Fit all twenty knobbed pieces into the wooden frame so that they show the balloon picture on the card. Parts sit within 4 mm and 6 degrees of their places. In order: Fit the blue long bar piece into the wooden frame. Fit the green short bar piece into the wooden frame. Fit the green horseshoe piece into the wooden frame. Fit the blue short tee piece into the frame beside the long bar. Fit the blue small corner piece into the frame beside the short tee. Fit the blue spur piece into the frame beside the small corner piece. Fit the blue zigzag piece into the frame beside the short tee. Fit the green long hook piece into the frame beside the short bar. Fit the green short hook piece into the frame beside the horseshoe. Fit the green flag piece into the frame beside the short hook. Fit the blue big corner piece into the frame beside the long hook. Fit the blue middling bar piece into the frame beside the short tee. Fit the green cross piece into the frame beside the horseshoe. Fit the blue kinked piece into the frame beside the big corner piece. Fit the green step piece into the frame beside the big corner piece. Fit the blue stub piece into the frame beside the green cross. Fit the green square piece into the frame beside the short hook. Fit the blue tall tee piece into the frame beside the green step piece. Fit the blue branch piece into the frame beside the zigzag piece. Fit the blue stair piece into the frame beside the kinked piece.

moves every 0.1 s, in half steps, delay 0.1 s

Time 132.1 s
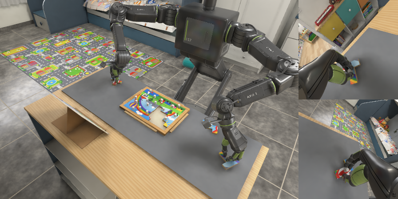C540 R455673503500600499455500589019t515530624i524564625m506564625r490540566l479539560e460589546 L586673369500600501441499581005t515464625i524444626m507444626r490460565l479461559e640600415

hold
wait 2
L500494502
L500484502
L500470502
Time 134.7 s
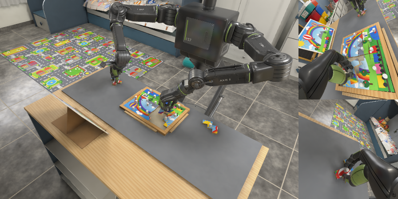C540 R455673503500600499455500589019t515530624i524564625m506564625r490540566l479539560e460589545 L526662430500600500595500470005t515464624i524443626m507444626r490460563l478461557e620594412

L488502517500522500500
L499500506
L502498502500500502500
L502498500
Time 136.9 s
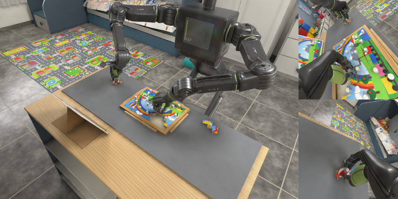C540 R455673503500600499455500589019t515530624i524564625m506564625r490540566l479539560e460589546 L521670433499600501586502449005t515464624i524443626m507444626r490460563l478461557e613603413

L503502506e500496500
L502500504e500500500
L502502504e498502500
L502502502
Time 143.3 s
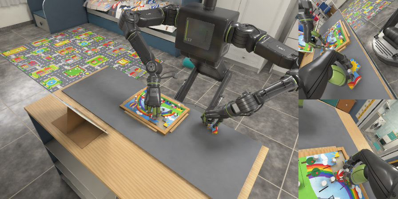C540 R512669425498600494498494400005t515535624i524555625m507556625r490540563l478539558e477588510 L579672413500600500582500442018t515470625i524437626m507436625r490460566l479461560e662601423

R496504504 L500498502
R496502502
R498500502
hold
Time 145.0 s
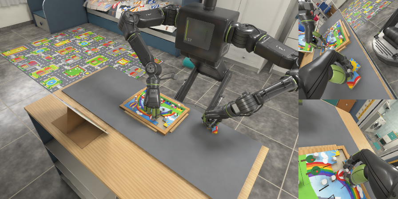C540 R511671425498600494498494400011t515532624i524558625m507559625r490540563l478539558e477589511 L579672413500600500582500442006t515464625i524443626m507442626r490460566l479461560e662601423

Rt500497500 Lt500496499i499502499m500502499r500500499l500500499
Ri499501500 Lr500500498l500500498
Rr500500501l501500501
Lr500500498
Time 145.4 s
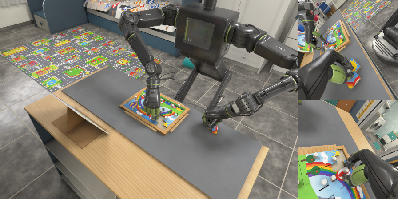C540 R511671425498600494498494400022t515528624i524566625m507565625r490540565l478539559e477589511 L579672413500600500582500442005t515464625i524445626m507443626r490460565l478461559e662601423

R500492502 Ll501500499
R500484502
R500474504
R499466506
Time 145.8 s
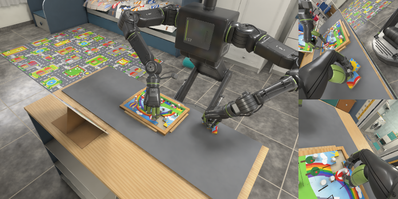C540 R511669425498600494498494400022t515528624i524566625m507565625r490540566l479539559e477588511 L579672413500600500582500442005t515463625i524445626m507442626r490460564l479461558e662601423

R492462521500502500500e493468515 L498490502
R483464546502504500500 L498476502
R471466571502506500500 L498462502500498502500
R463468592502506498500 L498450502500496500500
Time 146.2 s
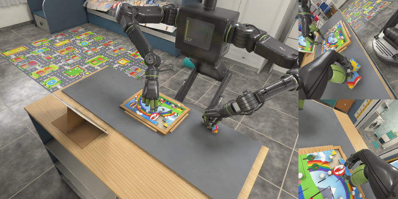C540 R509661432498600495496495400022t515528624i524566625m507565625r490540566l479539559e474582516 L579669412500600500582501442005t515463625i524445626m507442626r490460564l479461558e662601423

R460468605504506498500 L490450503500486500500
R459470607504508500500 L476462504500468500500
R460472605504508500500e472476599 L464478506500452500500
R462472598504508498500e480476601 L454490505500440500500
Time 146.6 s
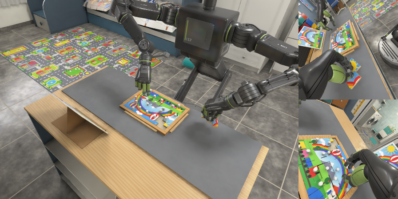C540 R500655454499600497490496401022t515528624i524566625m507565625r490540566l479539559e465577536 L575661413500600501591500458005t515463625i524445626m507442626r490460564l479461558e664599425

R465474592504506498500e484488602 L450496507500434500500
R468476584504506500500e486510600 L452496507500436502500
R470478575504506500500e492516595 L456496506500440502500
R474482563e498514581 L455498509500440500500
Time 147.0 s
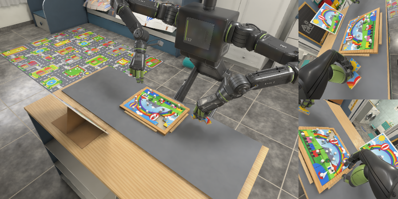C540 R493649473500600498485498401022t515528624i524566625m507565625r490540566l479539559e461575559 L565660414500600501600500504005t515463625i524445626m507442626r490460564l479461558e663598424

R482486544502502500500e500516558 L454496507500438500500
R489492529502502500500e500520540 L452498505500434500500
R496496517 L448498503500428502500
L442496504500422502500
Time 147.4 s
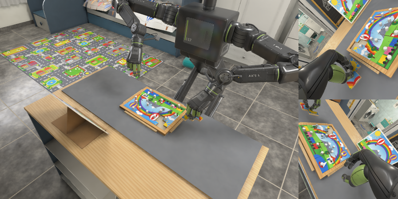C540 R489647482500600499483499401022t515528624i524566625m507565625r490540566l479539559e461579573 L555660415500600501587499550005t515463625i524445626m507442626r490460564l479461558e653598419

L440496504500418502500
L442498504500418500500e371510479
L442498504500418500500e362510492
R500498502 L442496506500418500500e364514504
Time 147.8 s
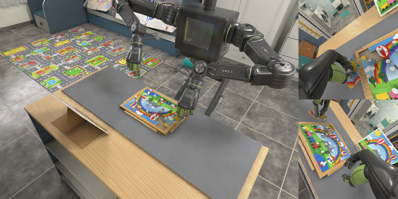C540 R489647483500600500483500401022t515528624i524566625m507565625r490540566l479539559e461579574 L542660415499600501542499591005t515463625i524445626m507442626r490460564l479461558e628601413

L442498506500420500500e369514515
L444500506500420500500e376514527
L446504506500422500500e379494537
L452512505500430498500e390470541
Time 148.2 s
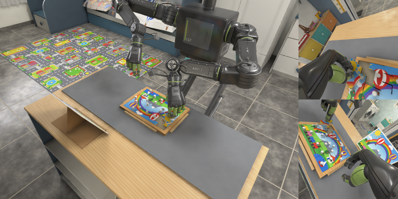C540 R489647483500600500483500401022t515528624i524566625m507565625r490540566l479539559e461579574 L529660417499600501482499598005t515463625i524445626m507442626r490460564l479461558e599604416

L464510502500446500500e421466534
L478506500500466502500e454480523
L492502499500484502500e477494512
hold
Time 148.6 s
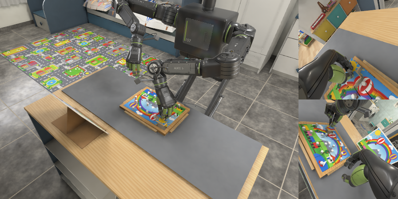C540 R489647483500600500483500401022t515528624i524566625m507565625r490540566l479539559e461580574 L521663417499600501449499586005t515463625i524445626m507442626r490460564l479461558e582599423

hold
hold
hold
hold
L504498500
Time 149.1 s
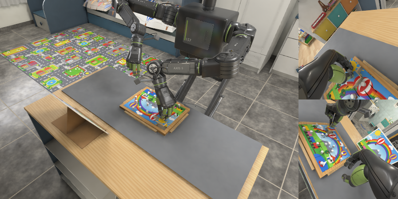C540 R489647483500600500483500401022t515528624i524566625m507565625r490540566l479539559e461579574 L521663417499600501448499586005t515463625i524445626m507442626r490460564l479461558e581599424

R504498500 L506498497
hold
hold
hold
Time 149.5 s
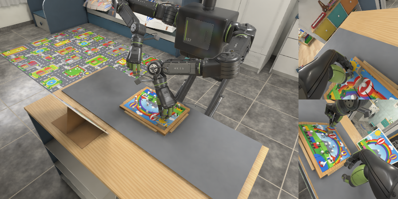C540 R489647483500600500483500401022t515528624i524566625m507565625r490540566l479539559e461579574 L522663417499600501448498586005t515463625i524445626m507442626r490460564l479461558e581599423

L504508502502498498500
L504518504504498496500
L504522502
L502522500
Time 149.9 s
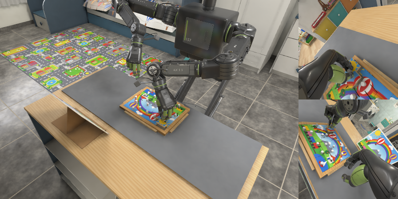C540 R489647483500600500483500401022t515528624i524566625m507565625r490540566l479539559e461579574 L522666417501600503448498585005t515463625i524445626m507442626r490460564l479461558e581600424

L502518500
L502514502
L502508500
L502506498500498500500
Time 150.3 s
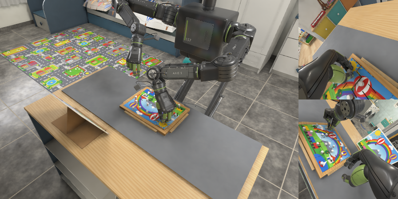C540 R489647483500600500483500401022t515528624i524566625m507565625r490540566l479539559e461579574 L522670417501600503448498585005t515463625i524445626m507442626r490460564l479461558e580603424

L502504500
L502502500
L502500500
hold
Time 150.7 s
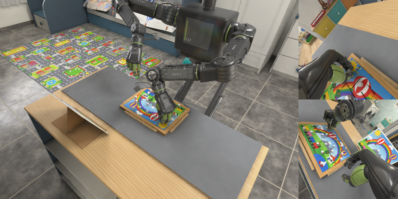C540 R489647483500600500483500401022t515528624i524566625m507565625r490540566l479539559e461579574 L522671417501600503447498585005t515463625i524445626m507442626r490460564l479461558e580604425

L502500502
hold
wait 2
Lt500498499i500501500m500501499
Lt499500500i500500501m500501500
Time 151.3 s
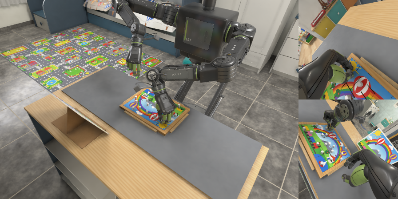C540 R489647483500600500483500401022t515528624i524566625m507565625r490540566l479539559e461579574 L522671417501600503447498585005t515463625i524445626m507442626r490460564l479461558e580604425

Lt500502500i500498500m500498500
Lt500504500i500496499m500496500
Lt500510500i500491499m500490500r500500501l500500501
Lt500508500i500491500m500492500
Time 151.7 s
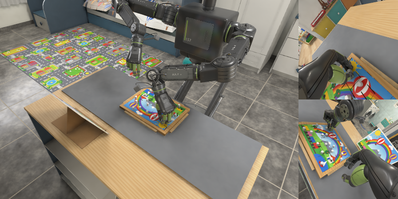C540 R489647483500600500483500401022t515528624i524566625m507565625r490540566l479539559e461579574 L522671417501600503447498585010t515466625i524442625m507440626r490460564l479461558e580604425

Lt500505499m500496499r500500502l500500502
Lt500500499i500498500
Lm500501500
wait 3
L504492500
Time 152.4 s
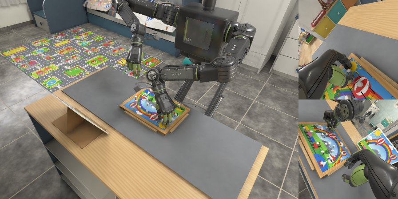C540 R489647483500600500483500401022t515528624i524566625m507565625r490540566l479539559e461579574 L522671417501600503447498585022t515472624i524435625m507434625r490460566l479461560e580604425

L504484500
L502474500
L504466498500502502500
L509464493500514502500
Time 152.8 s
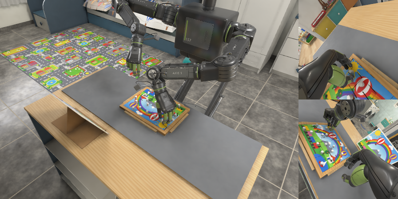C540 R489647483500600500483500401022t515528624i524566625m507565625r490540566l479539559e461579574 L522668417501600503447498585022t515472624i524435625m507434626r490460566l479461560e580602424

L521466486500534500500e542464476
L532470477500556500500
L541476470500574502500
L547478465500582502500
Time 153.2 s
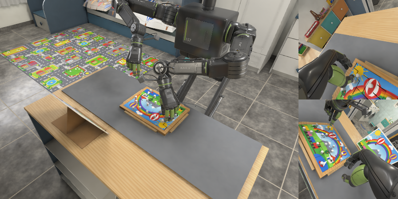C540 R489647483500600500483500401022t515528624i524566625m507565625r490540566l479539559e461579574 L526661414501600502470498595022t515472624i524435625m507434626r490460566l479461560e590596419

L549478465500586502500e628476471
L547476465500586502500e631480483
L547476465500586502500e628488495
L545480467500582500500e615494504
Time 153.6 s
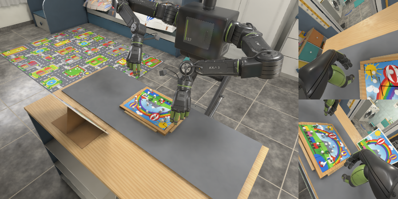C540 R489647483500600500483500401022t515528624i524566625m507565625r490540566l479539559e461579574 L535657406500600502533498594022t515472624i524435625m507434626r490460566l479461560e617590413

L541480470500578500500e598488512
R500498500 L539482470500572500500e576488514
L535482472500566502500e562494514
L532482475500562502500
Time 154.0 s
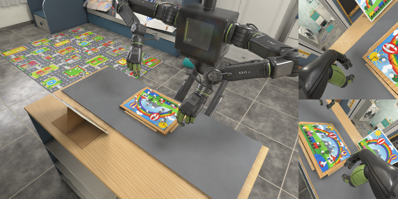C540 R489647483500600500483500401022t515528624i524566625m507565625r490540566l479539559e461580574 L545653399501600502580498559022t515472624i524435625m507434626r490460566l479461560e639588415

L532484475500560500500
L531484473498560500500
L532484475498562500500e510532501
L528486481500554502500e498536496
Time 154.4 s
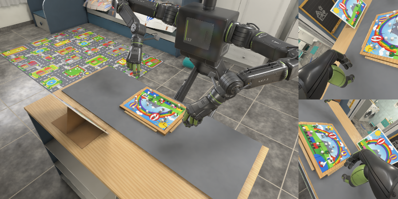C540 R489647482500600500483500401022t515528624i524566625m507565625r490540566l479539559e461579574 L552649393500600502598499517022t515472624i524435625m507434626r490460566l479461560e646590416

L521488488500540502500
L511492493500524500500
L504496500500510500500
hold
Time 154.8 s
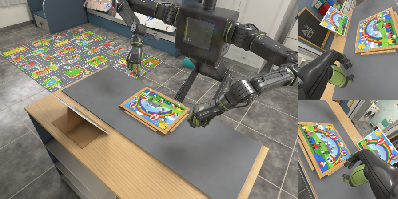C540 R489647482500600500483500401022t515528624i524566625m507565625r490540566l479539559e461579574 L556647389499600502599501486022t515472624i524435625m507434626r490460566l479461560e646595416

hold
hold
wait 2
L498500502
hold
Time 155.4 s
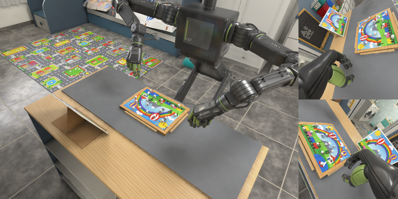C540 R489647482500600500483500401022t515528624i524566625m507565625r490540566l479539559e461579574 L556647389499600502599501485022t515472624i524435625m507434626r490460566l479461560e646595416

hold
hold
hold
hold
